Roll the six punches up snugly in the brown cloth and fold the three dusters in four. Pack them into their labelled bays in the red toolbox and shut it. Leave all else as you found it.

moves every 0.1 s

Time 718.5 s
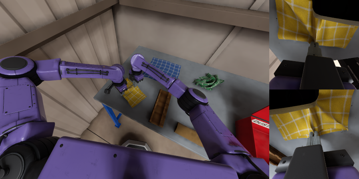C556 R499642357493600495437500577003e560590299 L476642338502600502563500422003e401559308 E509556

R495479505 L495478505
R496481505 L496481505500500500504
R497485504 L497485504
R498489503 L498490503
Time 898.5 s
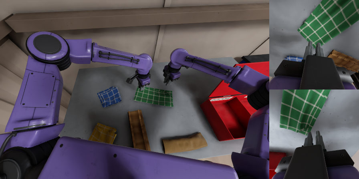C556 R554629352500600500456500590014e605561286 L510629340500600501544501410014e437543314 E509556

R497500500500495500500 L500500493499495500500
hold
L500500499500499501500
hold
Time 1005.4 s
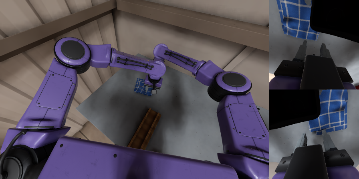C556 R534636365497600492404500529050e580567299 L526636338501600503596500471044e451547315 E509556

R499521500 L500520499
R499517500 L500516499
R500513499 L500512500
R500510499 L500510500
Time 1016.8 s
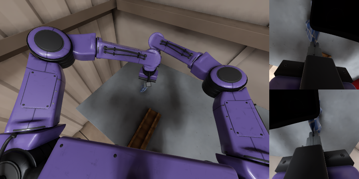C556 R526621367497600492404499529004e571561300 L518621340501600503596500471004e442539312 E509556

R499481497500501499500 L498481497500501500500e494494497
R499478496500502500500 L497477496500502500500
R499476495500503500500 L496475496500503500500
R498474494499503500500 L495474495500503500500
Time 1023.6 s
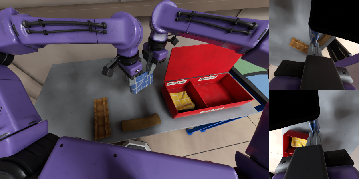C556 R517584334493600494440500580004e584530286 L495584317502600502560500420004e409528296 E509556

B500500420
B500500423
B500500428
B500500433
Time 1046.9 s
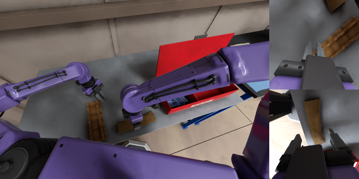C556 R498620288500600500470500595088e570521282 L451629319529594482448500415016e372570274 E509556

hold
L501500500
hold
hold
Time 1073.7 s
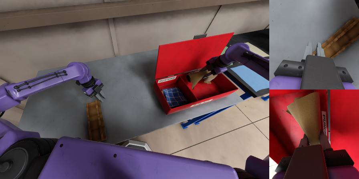C556 R615621364492596526471472592036e621556266 L451629319529594482448499415016e372570274 E509556

R498509504507500502500
R498509503507500502500
R499510502506500502500
R499511500505500502500
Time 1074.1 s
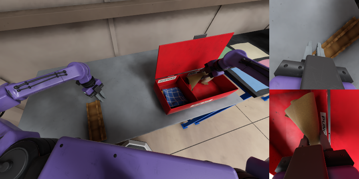C556 R614625366490594534472465589036e623559264 L451629319529594482448499415016e372570274 E509556

R500510498
R501509495503500501500
R502508492
R502507491
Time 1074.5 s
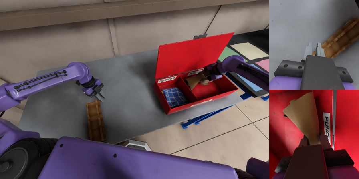C556 R614629365488592538473460588036e625561261 L451629319529594482448499415016e372570274 E509556

R502506490501500500500
R502507490
R503507490
R503507490
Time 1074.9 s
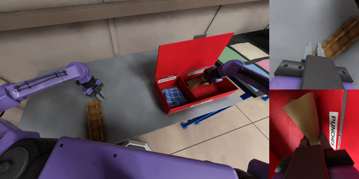C556 R615632361488591539473460587036e627562258 L451629319529594482448499415016e372570274 E509556

R503506490499500500500
R502506490498500500500
R502505491
R501503492498500500500
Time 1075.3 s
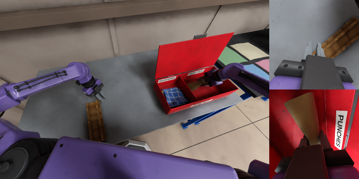C556 R616636358488592537473461588036e627562257 L451629319529594482448499415016e372570275 E509556

R501501494
R501500496
hold
hold
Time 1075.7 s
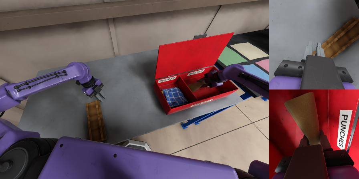C556 R617637356488593536473462589036e628563256 L451629319529594482448499415016e372570275 E509556

R500498499500501499500
hold
hold
hold
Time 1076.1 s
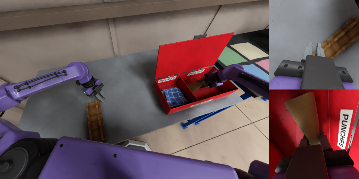C556 R617637356489593536473463589036e628562256 L451629319529594482448499415016e372570274 E509556

R499498499
R500498498
R501499496498500500500
R501500494497500499500
R502501491496500499500
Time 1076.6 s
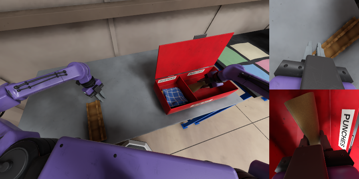C556 R617637355490594534473465590036e628562256 L451629319529594482448499415016e372570275 E509556

R502502490495500498500
R503502488494500498500
R503502488493499498500
R503502487492499498500
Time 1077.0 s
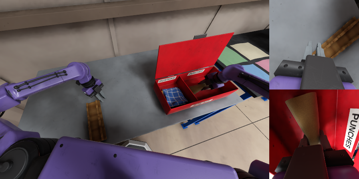C556 R618639351492596527472472592036e628562256 L451629319529594482448499415016e372570275 E509556

R503502488492500497500
R503501487491500497500e498500505
R504501488491500497500
R504501488492500498500
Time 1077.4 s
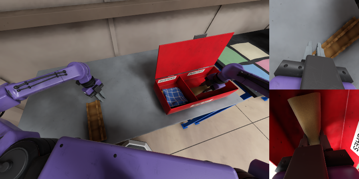C556 R620640347495599516471483594036e627561258 L451629319529594482448499415016e372570274 E509556

R503501489492500498500
R502501491492500497500
R501501493492500497500
R501502495493500498500
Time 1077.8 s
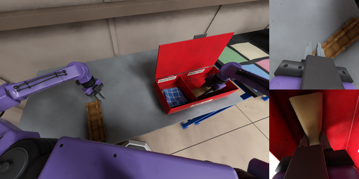C556 R621641344498600506471494595036e625560260 L451629319529594482448499415016e372570275 E509556

R500503496495500498500
R501502497496500499500
R500501498
hold
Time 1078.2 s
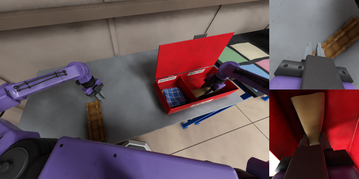C556 R621642343500600500471499596036e624560263 L451629319529594482448499415016e372570275 E509556

R500500499
hold
R500500499
hold
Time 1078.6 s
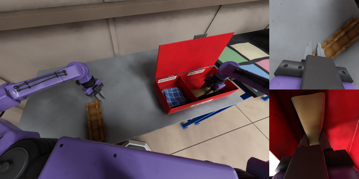C556 R621642343500600500470499596036e624560263 L451629319529594482448499415016e372570275 E509556

hold
hold
hold
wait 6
R500501500500500500514
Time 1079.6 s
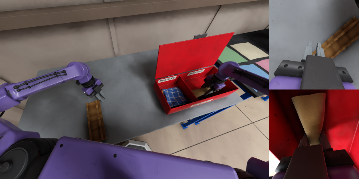C556 R621642342500600500471499596036e624560263 L451629319529594482448499415016e372570275 E509556

hold
hold
hold
R500499500
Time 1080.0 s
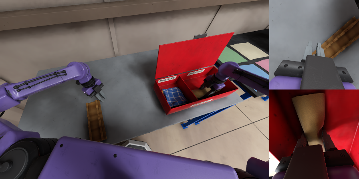C556 R621642342500600500471500596050e624560263 L451629319529594482448499415016e372570275 E509556

hold
hold
hold
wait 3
R501501500
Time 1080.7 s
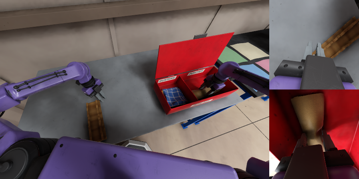C556 R621642342500600500471500596050e624560263 L451629319529594482448499415016e372570275 E509556

hold
hold
hold
R500500500500500500522
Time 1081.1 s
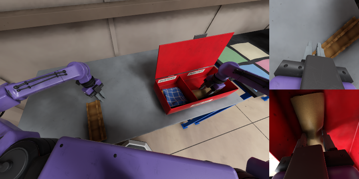C556 R621642342500600500471500596050e624560263 L451629319529594482448499415016e372570275 E509556

R500499500
hold
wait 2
R500499500
R500498500
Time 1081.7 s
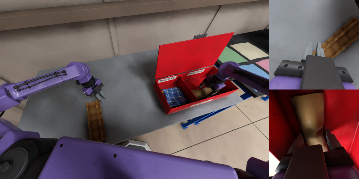C556 R622642343500600500471500596072e624560263 L451629319529594482448499415016e372570275 E509556

R500496500
R499495500
R499492500
R500489500
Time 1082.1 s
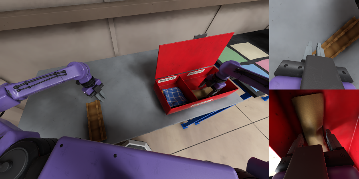C556 R621641343500600500470500596072e624559263 L451629319529594482448499415016e372570275 E509556

R500485500
R500483500
R499482501
R500481501
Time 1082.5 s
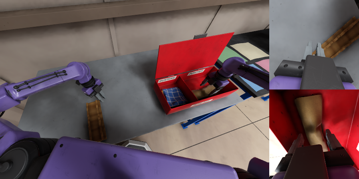C556 R621634343500600501471499596072e625557262 L451629319529594482448499415016e372570275 E509556

R500481501
R500480501
R499477501e500495499
R499473502e499493500
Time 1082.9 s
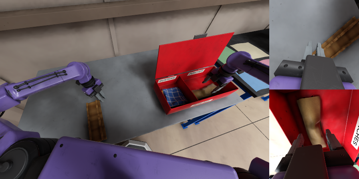C556 R621628343500600500471499596072e624555261 L451629319529594482448499415016e372570275 E509556

R499470503e498491500
R499469504e497491502
R498468505
R498469505
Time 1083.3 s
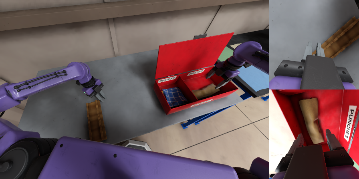C556 R621616344500600500470499596072e624552261 L451629319529594482448499415016e372570275 E509556

R499472505
R499476504
R499483504
R499489502
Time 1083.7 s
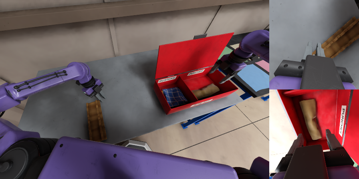C556 R620607346500600501470499596072e622548262 L451629319529594482448499415016e372570275 E509556

R500495501
hold
hold
hold
R499497500500500500497
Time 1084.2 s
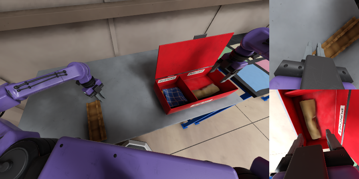C556 R620605346500600500471500596072e622548262 L451629319529594482448499415016e372570275 E509556

R498492500500500500497
R496484501502500500497
R494477502503500501500
R491469503504500501497
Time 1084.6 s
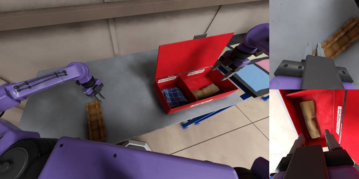C556 R619601347499600502471498596067e621546261 L451629319529594482448499415016e372570275 E509556

R488462505505500501500
R485458507505500502497e495489500
R483457510506500502500
R482458512506500502497
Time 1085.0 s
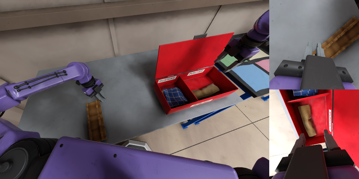C556 R614586349497600509471491595061e620542261 L451629319529594482448499415016e372570275 E509556

R480459515507500502500
R479462517507500502497
R477465518507500503500
R477469521507500502497
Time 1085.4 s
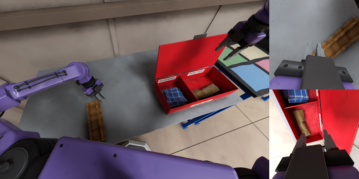C556 R607573354495599516471483594055e615536264 L451629319529594482448499415016e372570275 E509556

R476471523508500502500
R476475526507500502497
R476478527507500502500
R478484528506500502497
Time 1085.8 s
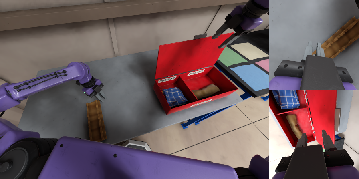C556 R598562364492596526472473592049e608533270 L451629319529594482448499415016e372570275 E509556

R481489527505500501500
R486494524504500501497
R489497521503500501500
R491499519502500501497
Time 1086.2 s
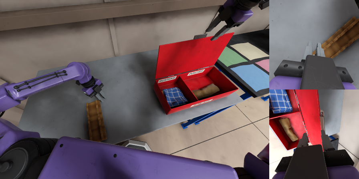C556 R592559372491595530472468591043e601532276 L451629319529594482448499415016e372570275 E509556

R492498518502500500500
R493499516502500500497
R494499513
R496500509501500500497
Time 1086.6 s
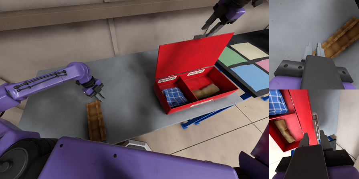C556 R589558379490594532472466590037e594534282 L451629319529594482448499415016e372570275 E509556

R498499505
R500499502500500500497
R500500501
R500500500500500500497
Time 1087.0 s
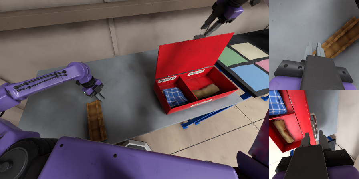C556 R588558381490594532472466590031e592534284 L451629319529594482448499415016e372570275 E509556

hold
R500500500500500500496
hold
hold
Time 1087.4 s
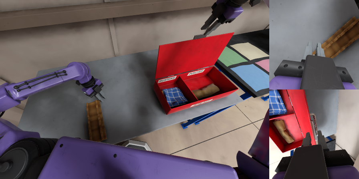C556 R588558381490594532472466590024e592534284 L451629319529594482448499415016e372570275 E509556

R500501500
R500503500
R500505500
R500508501500500500503
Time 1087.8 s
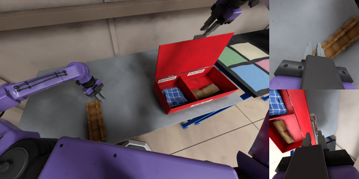C556 R588560381490594532472466590024e593534283 L451629319529594482448499415016e372570275 E509556

R500510501e507505499
R500511502
R500510502
R499510502
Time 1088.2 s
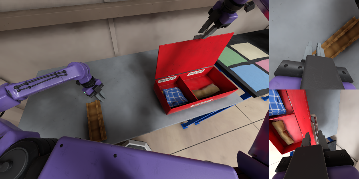C556 R588563381490594532472466590027e594536283 L451629319529594482448499415016e372570275 E509556

R499510502
R499509502
R499508502
R500507503
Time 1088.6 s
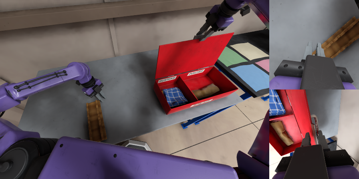C556 R588567382490594532472466590027e595537284 L451629319529594482448499415016e372570275 E509556

R500505502
R500503501
hold
R500500500
R500500500
hold
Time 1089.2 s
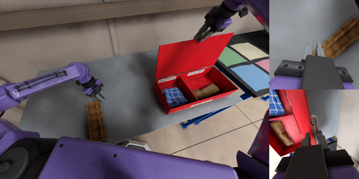C556 R588568383490594532472466590027e595538284 L451629319529594482448499415016e372570275 E509556

hold
hold
R501499499501500500500
R501499497
R502498495502500500500
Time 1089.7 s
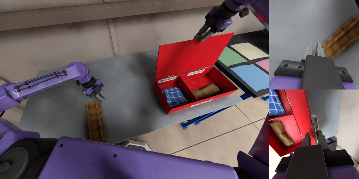C556 R588568383490594533472465590027e596537283 L451629319529594482448499415016e372570275 E509556

R502498493502500501500
R503498491502500501500
R503498489503500501500
R504498488503500501500
